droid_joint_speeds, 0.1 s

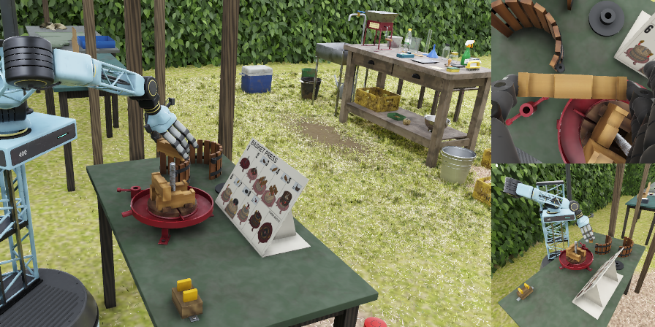R joints 41 63 85 131 98 -40 -72, 540 309 247, 15 48 -86, 96 -29 0, 128, tips 0 -77 177, 30 95 176, 0 74 180, -30 95 177. Torso joints 534. Base. Camera 1347 -1261 909, -28 88 -38, 94 33 6

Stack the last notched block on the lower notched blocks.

[0.33, -0.12, 0.01, -0.08, 0.04, -0.02, 0.21, 0.26, 0.000, 0.000, 0.000, 0.000, 0.000, 0.000, 0.000, 0.000, 0.000, 0.000, 0.000, 0.000, 0.000, 0.000, 0.000, 0.00]
